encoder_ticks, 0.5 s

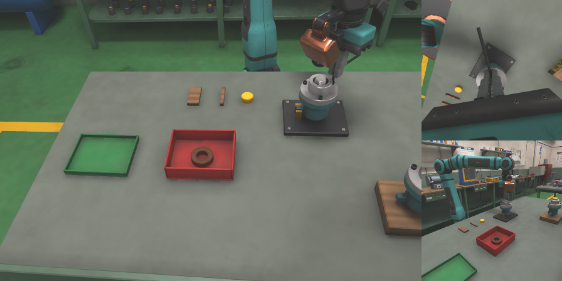R joints -25 -16 111 -1 85 66, 453 182 136, 1 -1 -100, 66 75 0, 4. Camera 1178 55 662, -67 -16 -73, -16 98 -7
1761,1867,3311,2041,3011,2804,4

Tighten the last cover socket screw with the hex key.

1764,1874,3307,2043,3015,3606,0
